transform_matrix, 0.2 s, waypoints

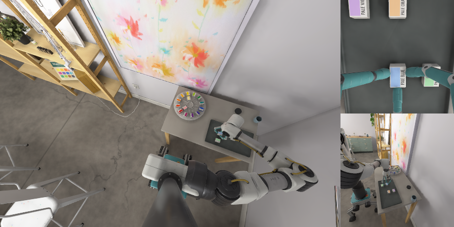R 400 -286 31, 0 0 -100, -85 53 0, 26, tips 0 -19 199, 18 10 199, -16 10 199. Base. Camera 35 7 1129, 34 12 -93, 31 -95 -1
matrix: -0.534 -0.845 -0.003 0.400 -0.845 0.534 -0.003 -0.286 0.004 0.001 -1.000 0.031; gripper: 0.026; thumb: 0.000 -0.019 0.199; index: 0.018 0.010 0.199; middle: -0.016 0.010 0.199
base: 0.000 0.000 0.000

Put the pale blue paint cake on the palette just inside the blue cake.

matrix: -0.538 -0.843 -0.003 0.409 -0.843 0.538 -0.002 -0.272 0.004 0.001 -1.000 0.053; gripper: 0.011; thumb: 0.000 -0.011 0.197; index: 0.007 0.003 0.196; middle: -0.006 0.004 0.196
